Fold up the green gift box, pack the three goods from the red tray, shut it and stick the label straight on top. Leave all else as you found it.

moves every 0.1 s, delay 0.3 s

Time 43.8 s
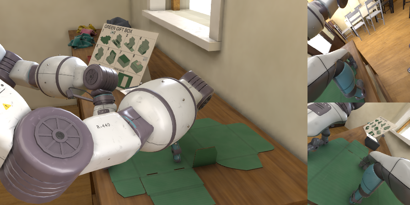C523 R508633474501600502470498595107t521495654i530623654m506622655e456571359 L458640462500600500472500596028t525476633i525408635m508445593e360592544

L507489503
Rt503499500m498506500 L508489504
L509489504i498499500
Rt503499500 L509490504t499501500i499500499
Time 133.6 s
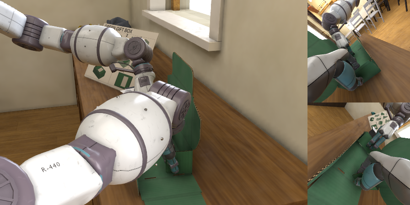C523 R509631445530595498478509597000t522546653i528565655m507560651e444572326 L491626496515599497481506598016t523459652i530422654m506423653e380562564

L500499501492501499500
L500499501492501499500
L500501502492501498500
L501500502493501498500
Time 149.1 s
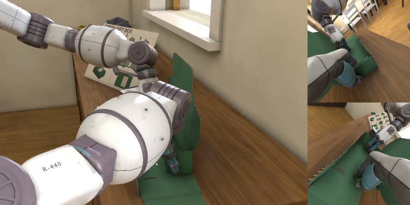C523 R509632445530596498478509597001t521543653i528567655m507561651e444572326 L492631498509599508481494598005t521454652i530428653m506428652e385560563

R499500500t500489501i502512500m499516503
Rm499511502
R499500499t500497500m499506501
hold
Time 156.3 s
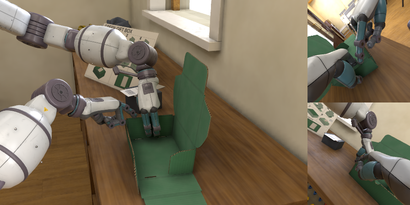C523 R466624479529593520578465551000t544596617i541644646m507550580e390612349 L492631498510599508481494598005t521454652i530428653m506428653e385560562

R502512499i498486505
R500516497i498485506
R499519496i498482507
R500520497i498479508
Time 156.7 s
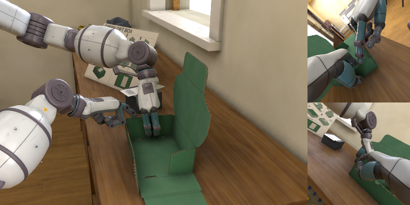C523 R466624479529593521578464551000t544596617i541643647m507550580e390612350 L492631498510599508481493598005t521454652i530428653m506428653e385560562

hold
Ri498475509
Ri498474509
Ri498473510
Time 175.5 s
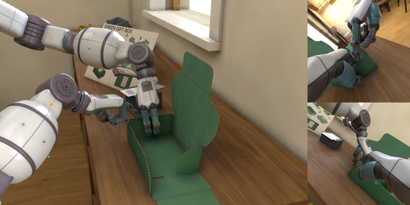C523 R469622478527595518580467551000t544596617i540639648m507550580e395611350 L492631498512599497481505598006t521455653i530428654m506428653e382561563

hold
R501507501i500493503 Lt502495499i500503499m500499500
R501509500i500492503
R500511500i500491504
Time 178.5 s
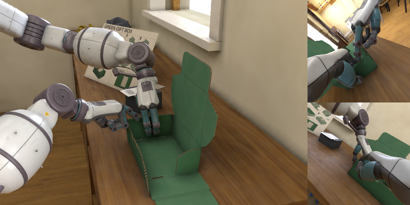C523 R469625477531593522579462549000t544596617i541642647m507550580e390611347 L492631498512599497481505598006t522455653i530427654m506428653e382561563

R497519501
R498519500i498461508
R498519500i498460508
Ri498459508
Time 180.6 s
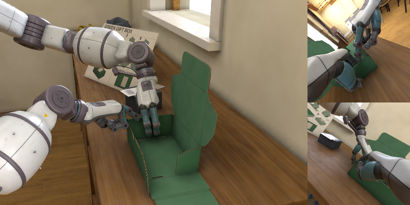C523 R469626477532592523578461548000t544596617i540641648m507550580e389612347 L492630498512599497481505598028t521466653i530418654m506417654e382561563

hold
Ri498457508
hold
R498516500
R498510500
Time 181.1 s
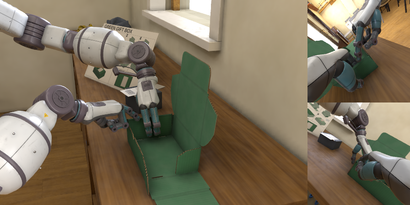C523 R469626477532592523578461548000t544596617i541641648m507550580e389612347 L492630498512599497481505598029t521467653i530417654m506417654e382561563

R498504500
R498500501i497459507
R499498500e519496506
R499497500i496468503
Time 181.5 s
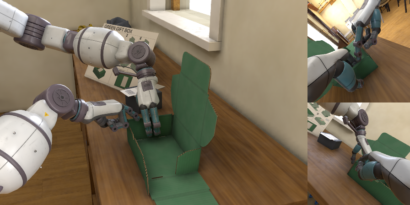C523 R469625477532592522579462548000t544596617i541638649m507550580e390612348 L492630498512599497481505598029t521467653i530417654m506417654e382561563

R498495497i496476502
R497493494i497485501
R497493494i498493501
R498496497i499500500
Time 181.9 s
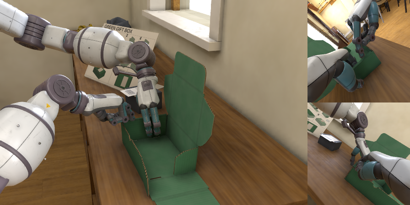C523 R469621477530593520579464549000t544596617i542619654m507550580e394611349 L492630498512599497481505598029t521467653i530417654m506417654e382561563

Ri501520497
Ri501525495
Ri501522495
Ri500511497
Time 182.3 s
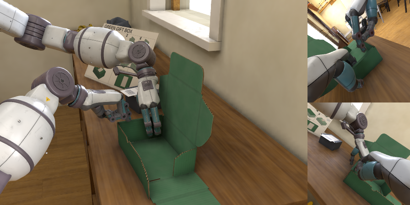C523 R468617475527595517580468551000t544594618i539608655m507550580e395611349 L493630498512599497481505598029t521467653i530417654m506417654e382561563

hold
R499502499
hold
hold
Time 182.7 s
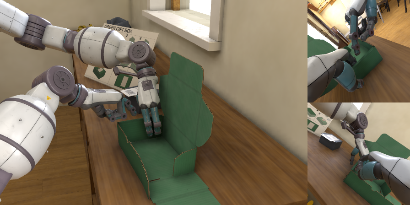C523 R468617475526595517580469551000t544596617i540635650m507550580e396610349 L493630498512599497481505598029t521467653i530417654m506417654e382561563

hold
R502489481 L497482498
R503477462e507489466 L494462497
R504470453e509484457 L492450496
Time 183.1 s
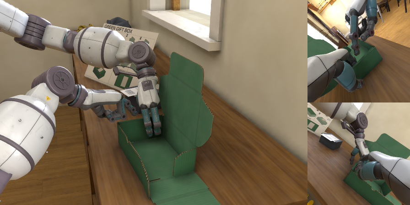C523 R467617475526595516580469551000t544596617i540636650m507550580e396610349 L493630498512599497481505598029t521467653i530417654m506417654e382561563

R503474456 L489457495
R503484472 L493473498
R501495490 L498492500
L500502501
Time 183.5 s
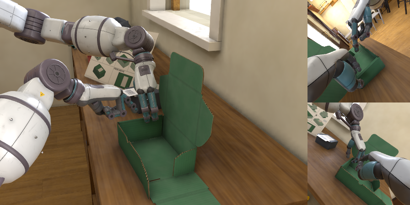C523 R469608460526595517580469551000t544596617i540636650m507550580e398607337 L490615497512599497481505598029t521467653i530417654m506417654e381556567

hold
hold
hold
R500500499 L499500499
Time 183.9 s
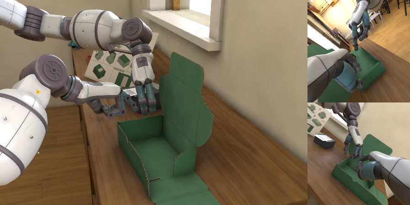C523 R469605456526595517580469551000t544596617i540636650m507550580e398604331 L489610497512599497481505598029t521467653i530417654m506417654e380554569

L499500498
R501500500
hold
hold
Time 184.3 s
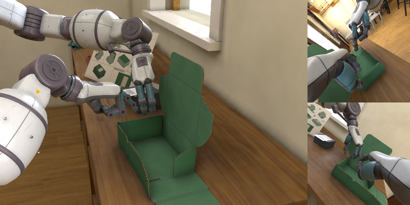C523 R469605455526595516580469551000t544596617i540636650m507550580e398604331 L489610496512599497481505598029t521467653i530417654m506417654e380554569

hold
Rt500496505i499500500m500500502
Rt498475524i496498502m500499521
Rt491442537i493496503m499520556
Rt484411529i492494503m499554567
Rt484425513i494495502m498576547
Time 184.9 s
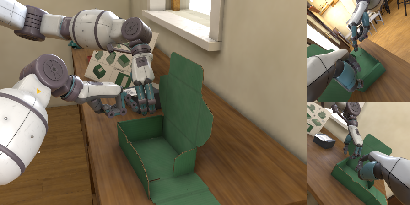C523 R469605455526595516580469551000t544595618i540636650m507550580e399604331 L489610496512599497481505598029t521467653i530417654m506417654e380554569

Rt486448498m499559518
Rt492475495m500529501
Rm500511499
Rt498500500i500499500m500501499 Lt500501500i500499500
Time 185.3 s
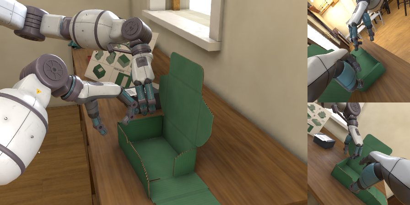C523 R469605455526595516580469551064t533523657i532631653m506584648e399604331 L489610496512599497481505598029t521467653i530417654m506417654e380554569

R501500494500495500500t499506501i500496501m500495500 L500500497500497500500t500505500i500496500m499496500
R504501486499487499500t499510501i500493501m500491500 L501501493500493500500t500508500i500492500m499492500
R506501480498483498500t500511500i500491500m500490500 L502501490501491500500t500510500i500490500m500490500e499498501
R507501478499482498500t500510500i500490500m500489500 L503501489501490500500t500509500i500491500m500491500e500498501
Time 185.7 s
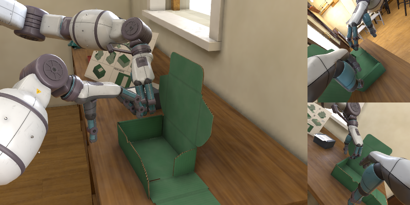C523 R469605455526595516580469551119t522487652i530629654m506629654e399604331 L489610496512599497481505598030t521467653i530417654m506417654e380554569

R506501479499482498500t500510500i500491500m500489500 L503500489501490500500
R506502480499482498500t500510500i500490500m500489500 L502502490501490500500
R506500480499482498500t500511500i500490500m500490500 L503500490501490499500
R506501480499482498500t500510500i500490500m500490500 L503500490500490500500
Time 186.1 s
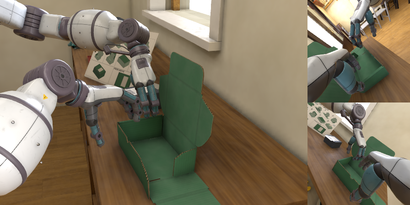C523 R471605449525595520566469568096t522501653i530618654m506616654e405593315 L490610493512599499469504595050t521477653i530406654m506406654e380554569

R506501479499482498500t500509500i500490500m500489500 L502501489500490500500
R507501479499481499500t500509500i500489500m500489500 L502501489501490500500
R507500479499481499500t500509500i500489500m500489500 L503501490501490500500
R507501479498482499500t500509500i500489500m500489500 L503501490501490500500
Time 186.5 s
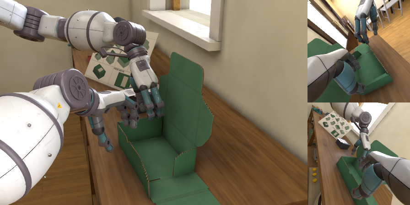C523 R473605441523594523545468583070t521514654i530605655m506603654e413575298 L491610488511599502455503589055t521480653i530404654m506404654e380555569

R507502480498482499500t500509500i500489500m500495500 L502502490501490500500
R507500480499482498500t500508500i500495500m500495500 L502501490501489500500
R507500479499482498500t500503500i500495500 L503500490501489500500
R507501479498482498500i500498500m500499500 L503500489501490499500
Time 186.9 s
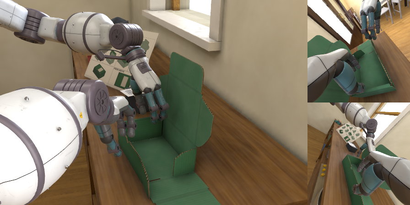C523 R476606432520594526520470593045t521525654i530591655m506588654e422555287 L492611484510599505443502582055t521480653i530404654m506404654e381557567

R507501480498482499500t500508498i500493499m500497499 L503501490501491499500
R507501481498482499500t500501500i500501500m500501500 L502503491501491500500
R507500481499482498500t500501500i500501500m500500501 L502511493501493500500
R506501481498482498500t500498501m500500501e505498503 L501522497e499508495
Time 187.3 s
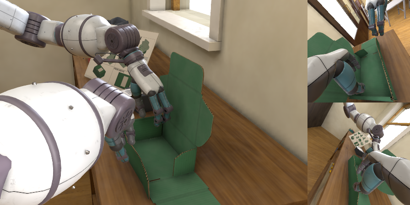C523 R479606424516594529494472596032t521531654i530584655m506584654e426543283 L493611480509599508430501572055t521480653i530404654m506404654e383559564

R505511485498485499500t500499500 L500529500500500500500
R504524490499490499500 L500528501
R501524495499495500500 L500521500
R500511498 L500508500
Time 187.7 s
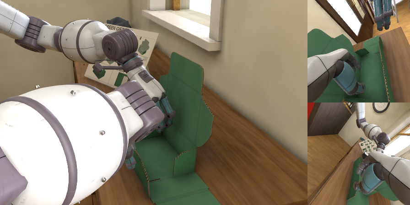C523 R481606416512595530469475592030t521533653i530583654m506584655e427542284 L494616477508599510424499565055t521480653i530404654m506404654e383563561

L500500500
hold
hold
hold
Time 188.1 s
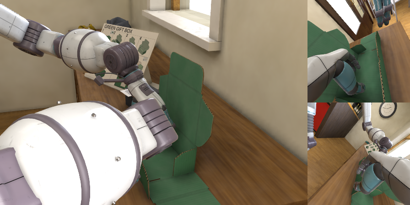C523 R482614413509595531460476588030t521533653i530583654m506583655e428545286 L494624477508599509424500565055t521480653i530404654m506404654e382566560

hold
R501500501 L501500501
hold
hold
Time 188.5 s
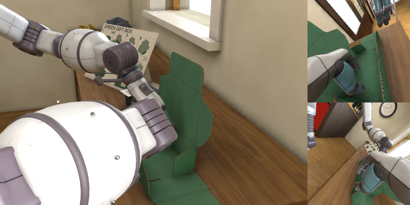C523 R482614413510595530460476589030t521533653i530583654m506583655e428545286 L493624477508599510424500565055t521480653i530404654m506404654e382566560

hold
R500510499 L499515499
R501519499 L499529498
R501524499 L498530498
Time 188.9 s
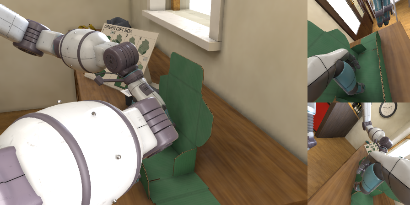C523 R482614413510595530460476589030t521533653i530583654m506583655e428546286 L494624477508599509424500565055t521480653i530404654m506404654e382566560

R502522500 L500518500
R500523499e500508505 L500512501
R502522499e501507505 L499514501i500499501
R513513497 L499515501i500498501
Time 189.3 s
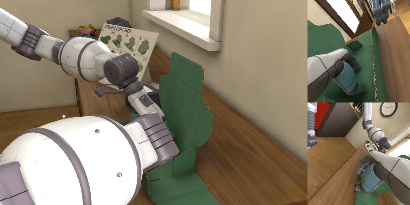C523 R483621413509595530460476589030t521533653i530583654m506583655e427549287 L494634477508599509424500565055t521480653i530404654m506404654e381569558

R523504496
R531499499 Lt502500500i501497501
R532499505
R531499514 Lt502499501i501496502
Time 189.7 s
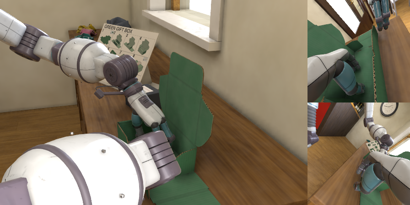C523 R484628412509595530460476588030t521533653i530583654m506583655e428552290 L494634476509599509424501565055t520481653i529406654m506404654e381570557

R528498520m500500499 Li501495502
R522498527m500501499e519507524 Lt503499501
R517498532e519506524 Li502494501
R509499533e515507521 Lt503499500i502493501
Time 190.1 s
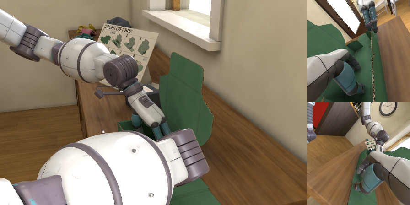C523 R497628415509595531460475588030t521533653i530583654m506583655e433556297 L494634476509599508424501565055t520481653i529407654m506404654e381570557

R501500531e510507517
R495500528m499502501e507505513 Li501492500
R492499525m500501501 Lt503499500
R489500520m500500501 Li501492500
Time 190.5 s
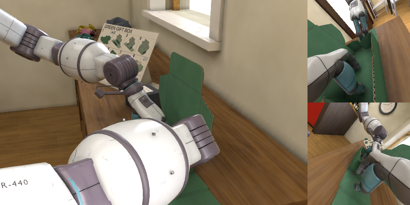C523 R502627428509595530460476588030t521533653i530583654m506583654e440559307 L494634477509599508424502565055t521481653i530406655m506404654e381570557

R487501516m500499500 Li501492501
R488501511
R490501508 Li501492501
R495501504i500501501
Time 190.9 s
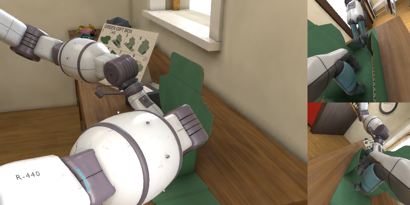C523 R498627437509595530460476589030t521533653i530583654m506584655e442561311 L494634477509599509424501565055t521480653i530405654m506404654e381570557

R499499501 Lt503500501i501491501
R501487500
R501473500 L498512501
R502465500e507483493 L497494501498501502500
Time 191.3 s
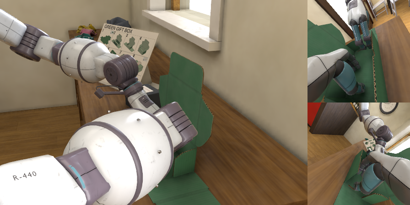C523 R494627440510595530460476589030t521533653i530583655m506584655e441562311 L494634477509599509424501565055t521480653i530405654m506404654e381570557

R502467499500501500500 L495473501495502502500
R501478495503507500500i500500499 L496453501493503502500t500501500i500500501
R499490490505513501500 L493449501493503502500t498501500i499506500e501477516
R497499486506517501500 L492461500493498502500t498500499i499507499e497484513
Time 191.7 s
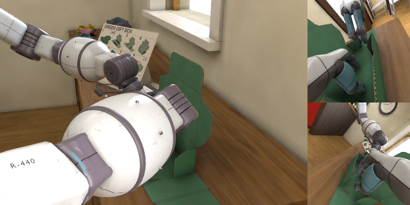C523 R494616440510595530460476589030t521533653i530584655m506584655e443558309 L493632477507600507425501566058t524480654i531397655m506404654e380569558

R499498487507518500500 L492474499494493502500
R499499487507518500500 L490490500494488503500
R499499488507517500500 L490498500495484502500
R498499488507517500500 L489502500495482501500
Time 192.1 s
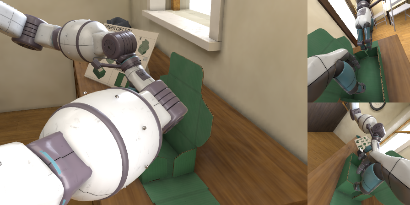C523 R494611436516593534479470593030t521533653i530583654m506584655e438554301 L490613477505600497425506565056t522480653i530403655m506404654e380562564

R498498487506518500500 L489501499496482501500
R497498488506517499500 L489502499496483501500
R497498490506516499500 L490502499496484501500
R498500490506515500500e472517491 L491503499497485501500
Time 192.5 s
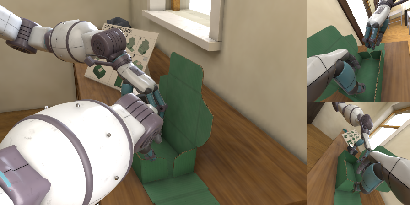C523 R495610432523590537500462592030t521533653i530584654m506583655e430551291 L487611476504599491413508549055t522480653i530404654m506404654e373565565

R498499491506514500500e468525495 L491501499497485500500
R499498491506514499500e462533499 L491502499497485500500
R499498490505516499500e457539503 L490502499497485501500
R499498490505517500500e452544508 L490501499497485501500
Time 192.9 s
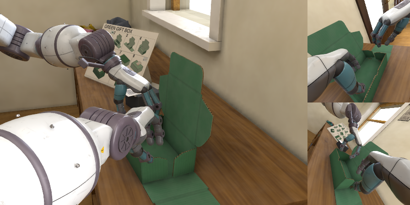C523 R494608427533586538524453585030t521533653i530584654m506583655e420552285 L482612476506599486403509523055t522480653i530404654m506404654e367571563

R500499489506518500500e446551516 L490501499496484501500
R500499488506518499500 L489502499496483501500
R499499488505518499500 L489503499496482501500
R499498488505519500500 L489502499497482501500e491516486
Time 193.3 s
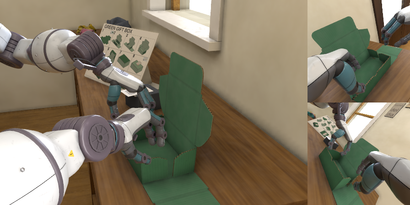C523 R494606423541583537541446574030t521533653i530584654m506583655e404566285 L478612475509598482400509500055t522480653i530404654m506404654e361577560

R499498489506519500500 L489502499497482501500e493515486
R499499489506519500500 L490501498497484501500
R499499489505519500500 L494502499498490501500
R500500487505518500500
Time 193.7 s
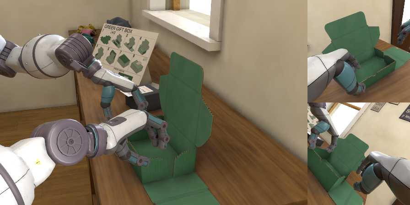C523 R494605418549580534556441558030t521533653i530584654m506583655e381587296 L474612475512597478403507477055t522480653i530404654m506404654e356584555

R503508482504514499500 L500501499
R508518476502510500500
R512528468501506500500
R513529467
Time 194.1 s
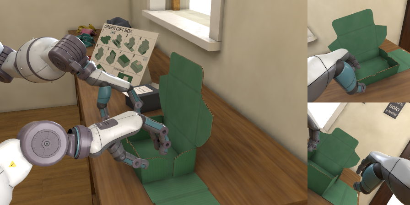C523 R494604412558577527570436533030t521533653i530584654m506583655e359603316 L472612475515596477408505462055t522480653i530404654m506404654e354588551

R508520479
R503506493
hold
hold
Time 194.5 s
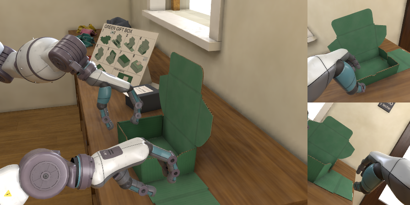C523 R499614399559577524572436528030t521533653i530584654m506583655e352604318 L472612474515596477408505462055t522480653i530404654m506404654e354588551

hold
hold
hold
L499501499
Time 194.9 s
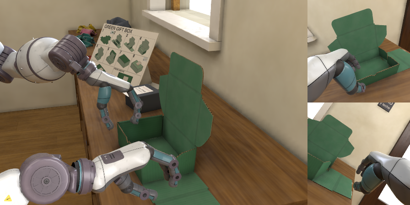C523 R499614399560577524572436528030t521533653i530584654m506583655e351603318 L471612474515596477408505462055t522480653i530404654m506404654e354588551

hold
hold
Rt500499500m500501500 L500502500t499501500
Rt500496500i500504500m500504500 L499514500t499497500i500503500m500504500
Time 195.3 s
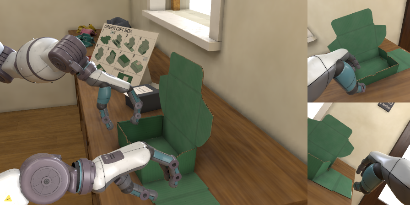C523 R499615399560577524572436528030t521533653i530584654m506583655e351603318 L471613474515596477408505462055t522480653i530404654m506404654e354589551

Rt500492500i500507500m500507500 L498527500500501500500t500494500i500507500m500507500
Rt500490500i500510500m500510500 L499534500t500490500i500510500m500510500
Rt500489500i500511500m500511500 L500532500t500489500i500511500m500510500e491505496
L500520499i500504500m500505500e495502498
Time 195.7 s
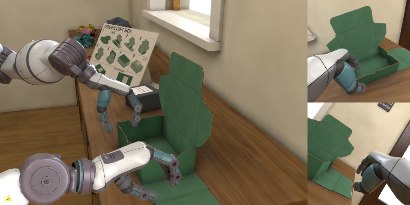C523 R499615399560577524572436528035t521530653i530586654m506586655e351603318 L471617474515596477407505462052t521479653i530405654m506406654e353589550

L500507500t500498500i500504500m500504500
Lt500502500i500500501m500501500
Lt500495499i500505499m500503499
Lt500499500i500501500m500501500
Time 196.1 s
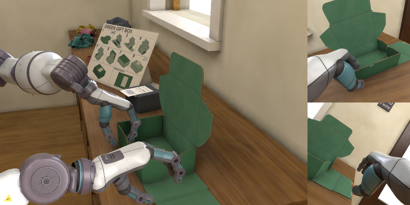C523 R499614399560577524572436528058t521519653i530598654m505598655e351603318 L471627474515596477407505463031t521468653i530416654m506416654e349591549

Lt500498500i500503499m500501500
Lt501492498i500506498m500503499
L500499501t500499500i500501500m501500500
Lt500502501i500497501m500498501
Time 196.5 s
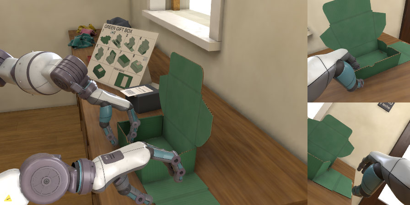C523 R499615399560577524572436528060t521518653i530598654m505598655e351603318 L471627474515596477407505463027t521466653i530419654m506418654e349591549

Lm500498501
hold
hold
Lt500496500i500503500m500504500
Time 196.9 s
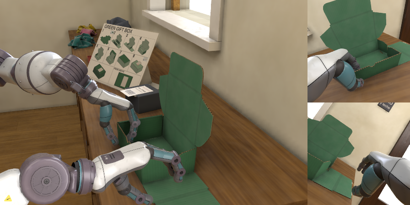C523 R499615399560577524572436528060t521518653i530598654m505598655e351603318 L471627474515596477407505463026t522465653i530419654m506418655e349591549

Lt500494500i500505500m500505500
Lt500494500m500505500
Lt500495500i500505500m500506500
Lt500495500i500505500m500505500
Lt500495500i500505500m500506500
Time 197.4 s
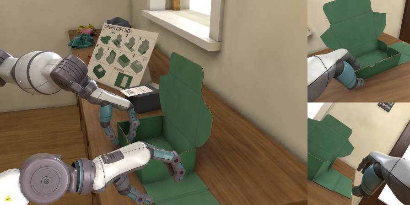C523 R499615399560577524572436528060t521518653i530598654m505598655e351603318 L471627474515596477407505463019t522462653i530422655m506422655e349591549

Lt500495500i500505500m500506500
Lt500495500i500505500m500506500
Lt499495500i500505500m500506500
Lt499495500i500506500m500500499
